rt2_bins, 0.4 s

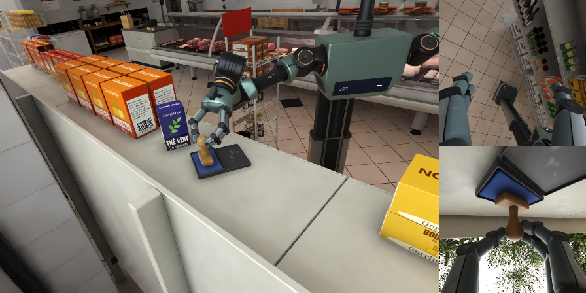R 593 -633 350, 73 -40 -56, 48 88 0, 21, tips 0 -19 145, 12 20 146, -12 19 146. L 310 504 500, 41 -14 -90, 36 -88 30, 126, tips 0 75 145, 12 -74 147, -12 -74 147. Camera 1176 -560 697, -84 -5 -54, 1 99 -10

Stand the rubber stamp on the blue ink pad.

0 128 128 127 128 128 128 242 128 128 128 128 128 128 128 128 128 128 128 128 128 128 128 0 128 128 128 128 128 128 128 128 128
